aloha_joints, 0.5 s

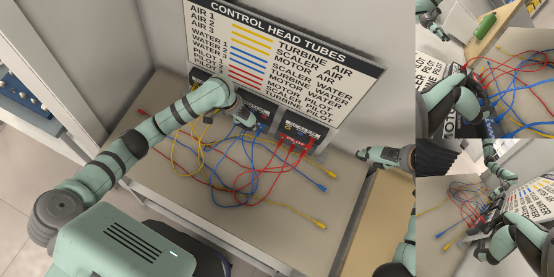R joints 72 66 -51 57 152 -106 -52, 561 -361 256, 15 0 -99, 1 100 0, 8, tips 15 25 90, 15 54 92, 5 36 62. L joints 59 13 -24 72 92 -102 -13, 544 -7 150, 9 1 -100, -9 100 0, 0, tips 14 -32 90, 16 -44 93, 6 -38 53. Torso joints 318. Base. Camera 99 -122 1130, 34 19 -92, 47 -88 -1
[1.024, 0.227, -0.421, 1.261, 1.597, -1.773, -0.226, 0.00, 0.014, -0.032, 0.090, 0.016, -0.044, 0.093, 0.006, -0.038, 0.053, 1.259, 1.149, -0.898, 0.990, 2.661, -1.842, -0.904, 0.09, 0.015, 0.025, 0.090, 0.015, 0.054, 0.092, 0.005, 0.036, 0.062, 0.318, 0.000, 0.000, 0.000]

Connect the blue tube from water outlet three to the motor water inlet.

[1.026, 0.228, -0.420, 1.253, 1.592, -1.765, -0.236, 0.00, 0.018, -0.053, 0.076, 0.021, -0.024, 0.075, 0.006, -0.038, 0.053, 1.258, 1.148, -0.898, 0.988, 2.661, -1.842, -0.905, 0.10, 0.015, 0.025, 0.090, 0.014, 0.054, 0.092, 0.005, 0.036, 0.062, 0.318, 0.000, 0.000, 0.000]
